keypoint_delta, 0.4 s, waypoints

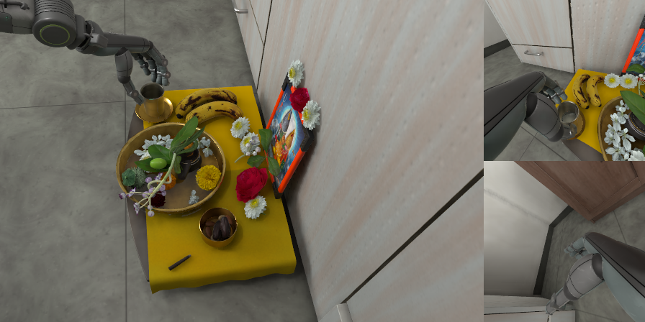R 30 468 -490, 95 12 30, 24 34 -91, 114, tips 18 -13 147, 25 124 148, 5 125 149, -15 125 145, -33 123 122. L -152 656 655, 34 91 -24, -58 0 -81, 60, tips 18 -17 148, 25 -95 149, 4 -95 149, -15 -96 145, -32 -98 130. Camera 803, 7 81 58, 100 -9 0

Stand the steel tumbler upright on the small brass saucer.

R500500500500500500500501500 L488424479495500495503500506t500505500i500496500m500495500r500496500l500496500
